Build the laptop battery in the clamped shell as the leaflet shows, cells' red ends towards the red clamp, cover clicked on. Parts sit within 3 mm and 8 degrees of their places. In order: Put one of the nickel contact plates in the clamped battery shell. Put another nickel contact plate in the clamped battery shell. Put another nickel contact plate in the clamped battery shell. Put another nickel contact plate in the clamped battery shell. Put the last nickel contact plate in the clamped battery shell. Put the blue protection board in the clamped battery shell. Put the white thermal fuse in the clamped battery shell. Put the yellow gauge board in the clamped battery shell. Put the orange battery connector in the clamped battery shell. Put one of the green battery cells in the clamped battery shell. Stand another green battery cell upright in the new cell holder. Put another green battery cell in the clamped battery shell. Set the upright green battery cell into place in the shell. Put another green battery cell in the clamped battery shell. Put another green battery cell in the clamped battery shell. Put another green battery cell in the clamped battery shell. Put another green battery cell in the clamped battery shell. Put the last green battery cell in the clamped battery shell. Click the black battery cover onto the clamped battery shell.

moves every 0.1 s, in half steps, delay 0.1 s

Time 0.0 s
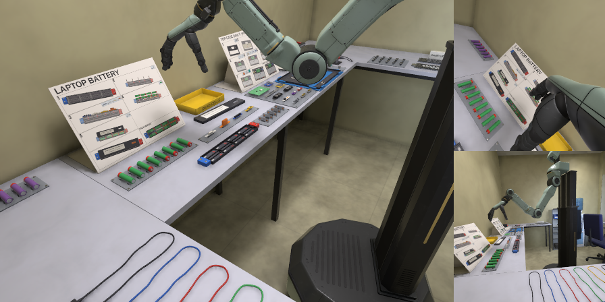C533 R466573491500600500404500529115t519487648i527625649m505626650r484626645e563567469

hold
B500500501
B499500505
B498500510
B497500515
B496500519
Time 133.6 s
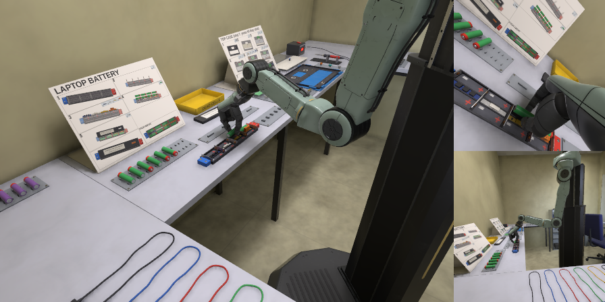C533 R506637498514599498424512564004t519540648i521571650m509554576r486552568e575590415

R500510500
R499506498
R499504498
hold
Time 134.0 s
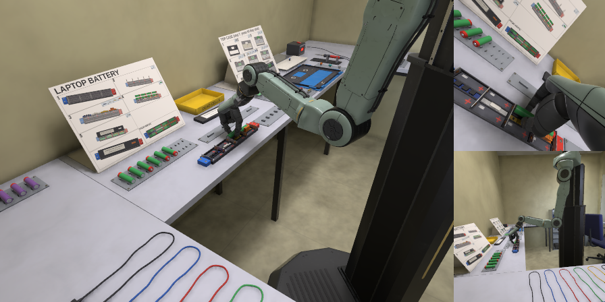C533 R506639498514599498424512564004t519540648i521571650m509554576r487552568e575590415

hold
R500502500t501510497i501491497
Rt500503499i500497499
R500498500t500499500i500501500
R502486499
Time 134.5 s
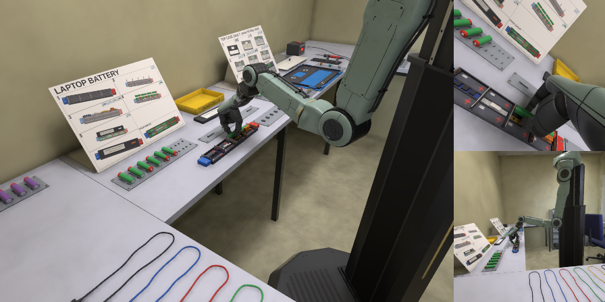C533 R506639498514599498424512564005t519539648i521572650m509554576r486552568e575590415

R497472497500504500500
R478470487500516500500
R458476476501530502500
R447486469503540503500
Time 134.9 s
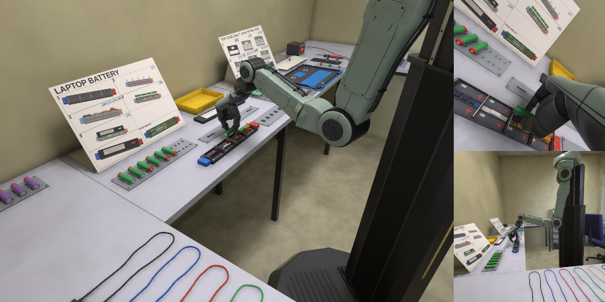C533 R503634496513599497430511571007t519538648i521573650m509554576r486552568e574590415

R443494468501546504500
R443496468501548504500
R446498468504550505500
R447500466504550505500
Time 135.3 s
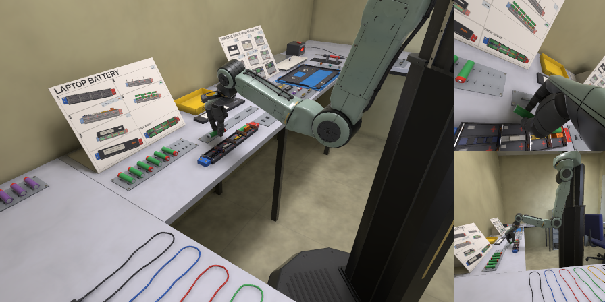C533 R490633488508600495460508591007t519538648i521573650m509554576r487552568e569589414

R447498466504552505500
R446500468503554503500
R443500468504556502500i500499499
R440500465504558502500
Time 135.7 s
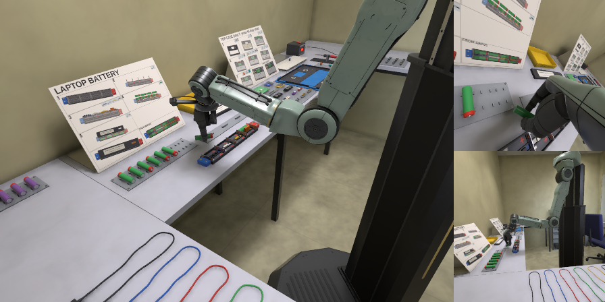C533 R478633481503600495500505600007t519538648i521573650m509554576r486552568e559587415

R439500463504558502500
R438500462506556500500
R440500465506548500500i500498500
R446500468503542500500t501501499
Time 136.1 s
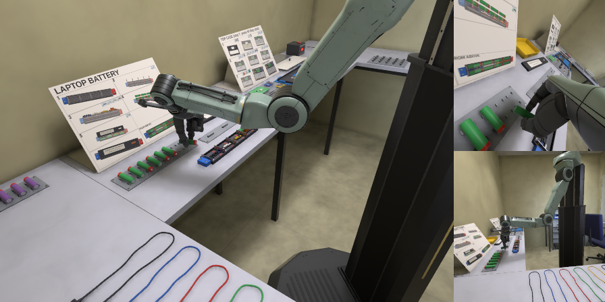C533 R464633472501600500542500591007t519538648i521573649m509554576r487552568e539579417

R454502471501534502500
R466506479501524502500
R478510487500514500500
R490508495t500500501i500499500m499498513r500496512
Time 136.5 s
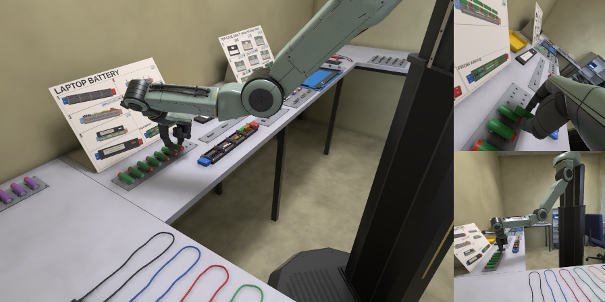C533 R456634467501600502561498579007t520538648i521573650m509554576r486552568e523569417

R499506498t500503500i501496499m499498511r500496510
Rt500506499i501494498m500500504r500499503
Rt500504499i500497499m500500496r500500497
Ri500498500
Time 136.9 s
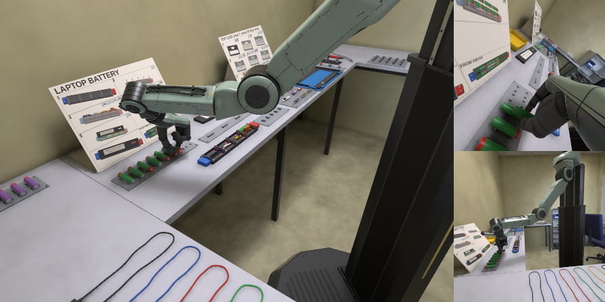C533 R454636466501600501563499578005t520538648i522571649m508553585r487549575e520567418

Rt500502500i500499500m500500497r500501497
Rt500501500i500499500m500501500r500501499
Rm500500501r500501501
Rt501500500i500499500m500500503r500500503
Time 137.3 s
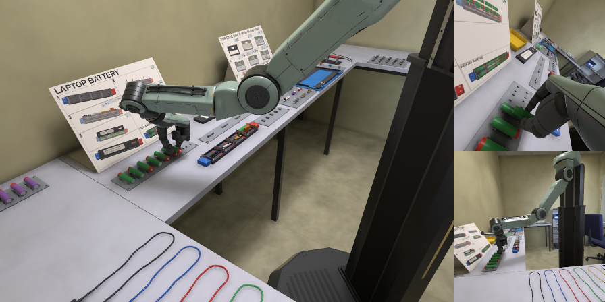C533 R454636466501600501563499578006t519538648i521572650m508553582r487550572e521567418

Ri499500500m500500503r500499503
R500504500t501500500i500499500m500500501r500500501
R500512503500498500500t499500500i500499500m500500499r500500498
R500520503t499500500i500501500m500500498
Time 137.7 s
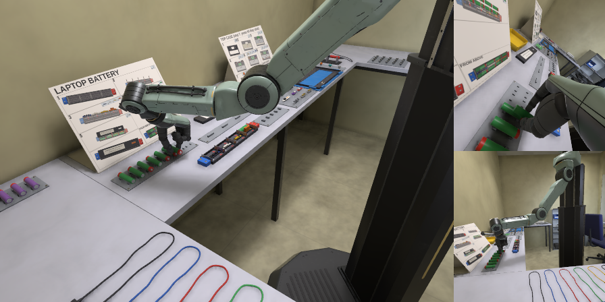C533 R454636466501600501563499578007t520537649i521573650m508553584r487549575e520567418

R501520502500498500500t499499500
R500516500t500499500
R500512500i500502500m500500502r500500503
R500506500i500502500m500499504r500499504
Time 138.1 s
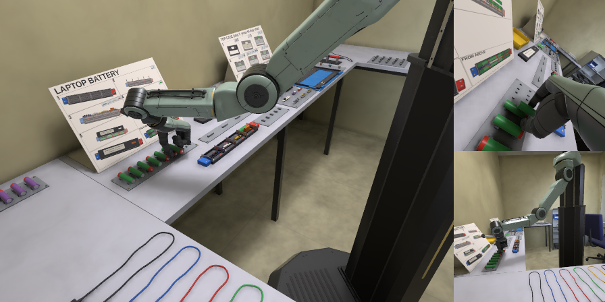C533 R454640467501600501562499579008t519536649i521574650m508553583r487549573e520566418

Rm500500503
Rm500500502
hold
hold
